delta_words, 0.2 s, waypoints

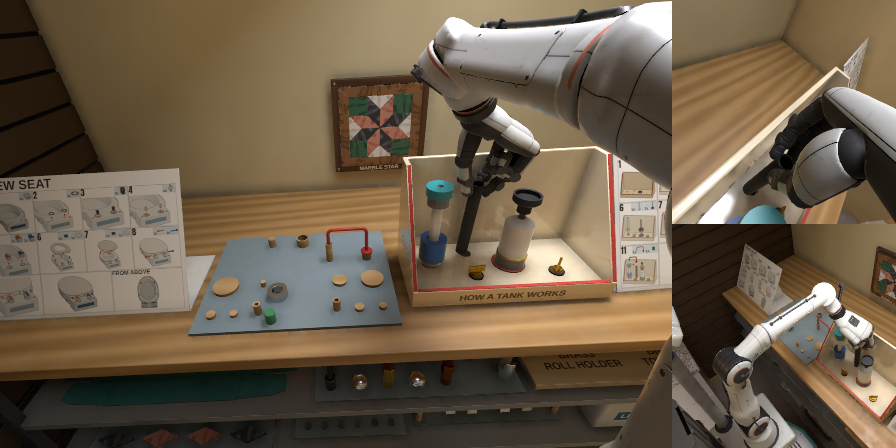R 268 324 618, -6 99 14, 94 1 33, 13, tips 21 49 176, 33 81 177, 7 85 177, -14 61 79, -31 60 72. Base. Camera 531, -3 54 84, 100 5 0

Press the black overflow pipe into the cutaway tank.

R away 1 tipaway 0 close 12t504531488i497484494m500482491r500500500l500501500 B500501500
